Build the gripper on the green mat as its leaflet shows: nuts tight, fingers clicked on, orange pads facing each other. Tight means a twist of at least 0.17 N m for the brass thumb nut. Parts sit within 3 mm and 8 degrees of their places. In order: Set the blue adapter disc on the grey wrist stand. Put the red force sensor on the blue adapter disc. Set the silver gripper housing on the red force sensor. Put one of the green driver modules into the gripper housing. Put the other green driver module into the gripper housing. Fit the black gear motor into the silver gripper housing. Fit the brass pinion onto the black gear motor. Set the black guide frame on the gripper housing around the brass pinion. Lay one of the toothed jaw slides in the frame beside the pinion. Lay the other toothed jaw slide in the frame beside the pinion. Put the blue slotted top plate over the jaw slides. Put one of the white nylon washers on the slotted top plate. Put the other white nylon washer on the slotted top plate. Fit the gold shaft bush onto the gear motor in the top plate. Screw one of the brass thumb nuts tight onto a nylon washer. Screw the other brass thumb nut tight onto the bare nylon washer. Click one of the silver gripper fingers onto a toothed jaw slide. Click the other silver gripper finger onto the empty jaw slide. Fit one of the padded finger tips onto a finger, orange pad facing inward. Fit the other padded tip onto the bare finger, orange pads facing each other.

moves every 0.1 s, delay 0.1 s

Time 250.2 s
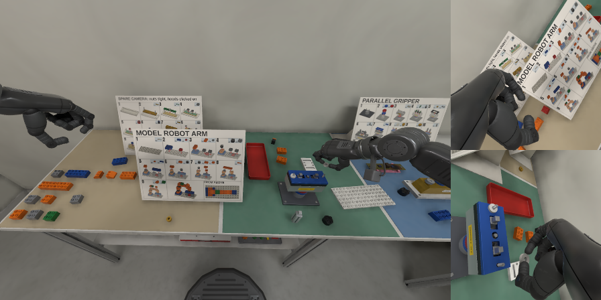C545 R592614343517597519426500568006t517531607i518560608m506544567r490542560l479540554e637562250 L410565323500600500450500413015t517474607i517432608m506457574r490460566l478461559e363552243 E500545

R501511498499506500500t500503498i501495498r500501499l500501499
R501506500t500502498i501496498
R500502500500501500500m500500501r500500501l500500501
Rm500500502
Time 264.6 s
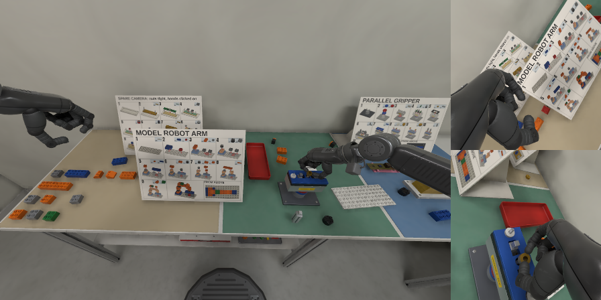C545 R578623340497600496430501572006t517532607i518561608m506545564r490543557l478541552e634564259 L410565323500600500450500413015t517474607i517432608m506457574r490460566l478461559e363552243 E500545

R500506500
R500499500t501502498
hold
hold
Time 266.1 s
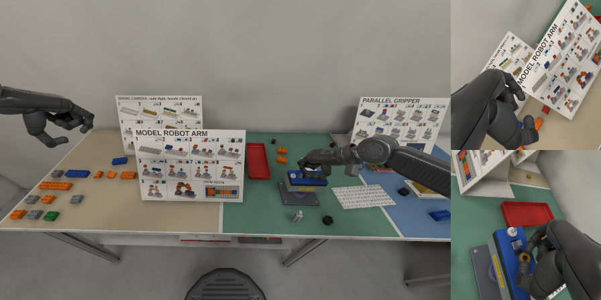C545 R578624340497600496430501572006t518532606i518561608m506545564r490543557l478541552e634564259 L410565323500600500450500413015t517474607i517432608m506457574r490460566l478461559e363552243 E500545

R503500501
R502501502
R501501502
R500500502
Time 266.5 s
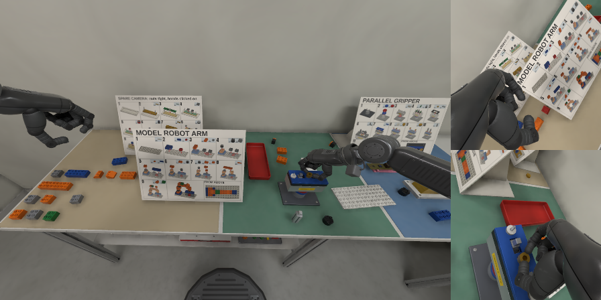C545 R579624340497600496431501572006t518532606i518561608m506545564r490543557l478541552e634564259 L410565323500600500450500413015t517474607i517432608m506457574r490460566l478461559e363552243 E500545

R499500502
R498501502
R498500501
R498500499
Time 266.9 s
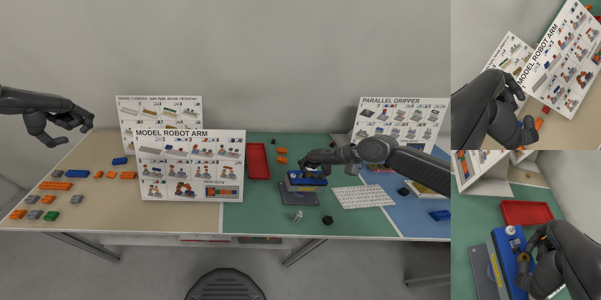C545 R579624341497600496430501572006t518532606i518561608m506545564r490543557l478541552e634565260 L410565323500600500450500413015t517474607i517432608m506457574r490460566l478461559e363552243 E500545

R498499498
R499500498
R500501498
R501501499
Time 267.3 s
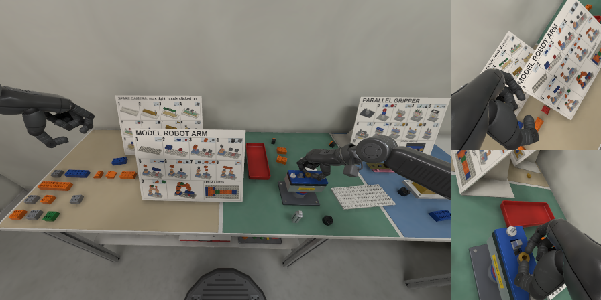C545 R578624340497600496430501572006t518532606i518561608m506545564r490543557l478541552e634565259 L410565323500600500450500413015t517474607i517432608m506457574r490460566l478461559e363552243 E500545

R502501500
R502501501t499501499
hold
hold
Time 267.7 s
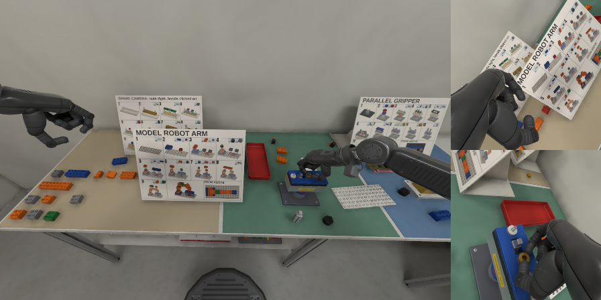C545 R579625340497600496430501572006t518532606i518561608m506545564r490543557l478541552e634565259 L410565323500600500450500413015t517474607i517432608m506457574r490460566l478461559e363552243 E500545

hold
hold
R500501500
R500503500
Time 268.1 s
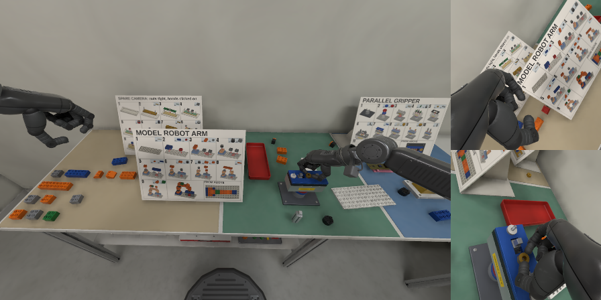C545 R579625340497600496430501572006t518532606i519560608m506545564r490543557l478541552e634565259 L410565323500600500450500413015t517474607i517432608m506457574r490460566l478461559e363552243 E500545

R500503500
Rt500502498
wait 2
Rt500502499i500497499
Rt500501500i500499500
Rt500499500i500501500
Rt500498500i500502500
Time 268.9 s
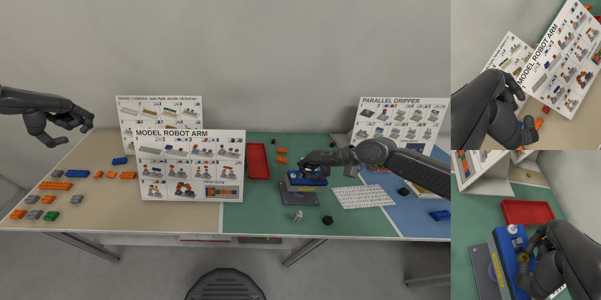C545 R579626341497600496430501572006t517532607i518560608m506545564r490543557l478541552e634565259 L410565323500600500450500413015t517474607i517432608m506457574r490460566l478461559e363552243 E500545

Rt500497501i500503500
Rt500496501i500503500
Rt499495500i499506500m500499503r500500502l500500502
Rt500497499m500499505
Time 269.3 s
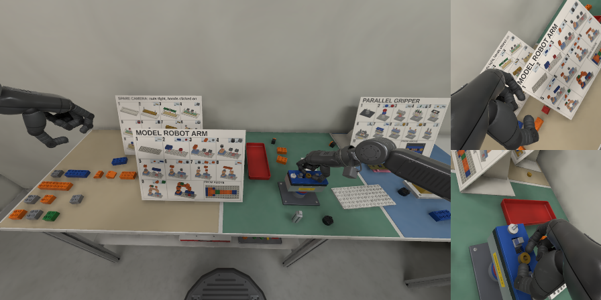C545 R578626340497600496430501572011t517528607i518564608m506545564r490543557l478541552e634565259 L410565323500600500450500413015t517474607i517432608m506457574r490460566l478461559e363552243 E500545

Rm500500506r501497504l501498503
Rm500500506r500498504l500499503
R500496500m500500505r500499503l500500503
R500487500r500500502l500500503
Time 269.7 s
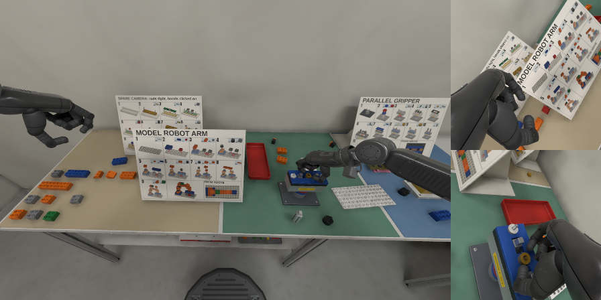C545 R578626340497600496430501572015t517526606i517568608m506544572r490540562l478540556e634565259 L410565323500600500450500413015t517474607i517432608m506457574r490460566l478461559e363552243 E500545

R500477500r500500502
R500471500r500500502
R500474499r500500502l501500501
R500484500r500500502
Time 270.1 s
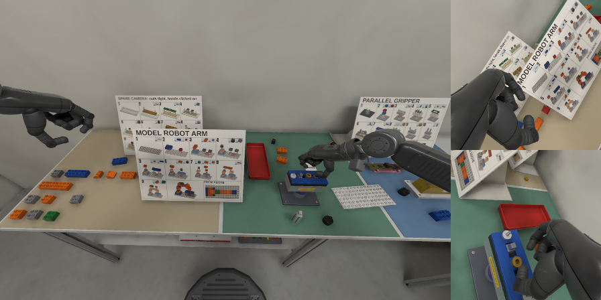C545 R578618340497600496431501572015t517526606i517568608m506544574r490540564l478540558e635563259 L410565323500600500450500413015t517474607i517432608m506457574r490460566l478461559e363552243 E500545

R500494500l500499501
Rl500499501
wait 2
Rt500499503i499503504m500500503
Rt501491512i500512513m499502518
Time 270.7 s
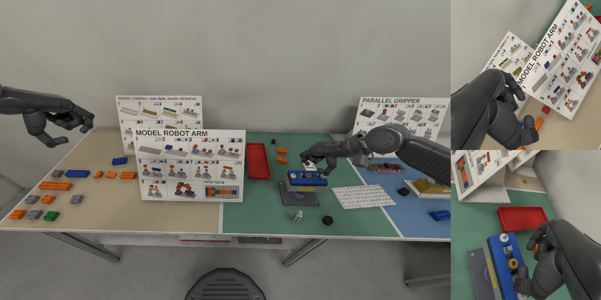C545 R578615340497600496430501572015t517526606i517568608m506544574r490540566l478539560e635562258 L410565323500600500450500413015t517474607i517432608m506457574r490460566l478461559e363552243 E500545

Rt502477517i501527517m498519539
Rt498467513i505531511m499551546
Rt498472505i506523503m501554532
Rt497484500i506510499m502543511
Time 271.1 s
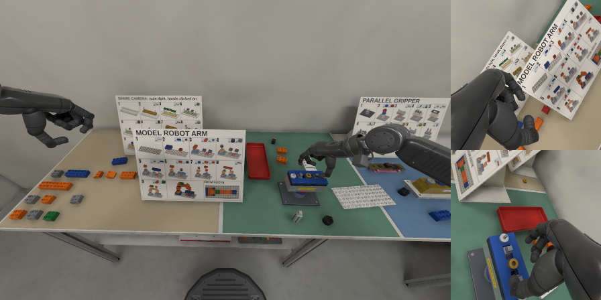C545 R578615340497600496430501572059t518504623i518595625m504562614r490540566l478539560e635562258 L410565323500600500450500413015t517474607i517432608m506457574r490460566l478461559e363552243 E500545

Ri503503499m501520500
hold
Rm500503500
Rt500499500
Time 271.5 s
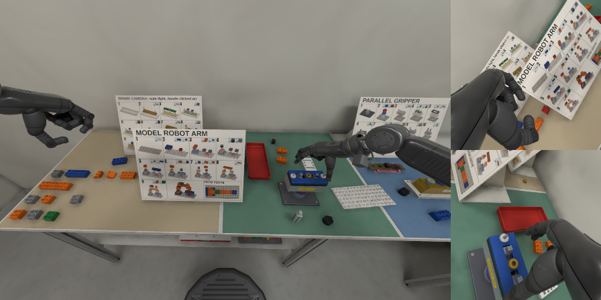C545 R578615340497600496430501572096t515488623i524605624m506606625r490540566l478539560e635562258 L410565323500600500450500413015t517474607i517432608m506457574r490460566l478461559e363552243 E500545

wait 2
R501488501500501500500t500503501i500496501m500498500
R501478504500503500500t500508502i500488502m500493500
R502480514500507500500t500513501i500484501m500488500
R503492523500512499500t500512500i500487500m500488500
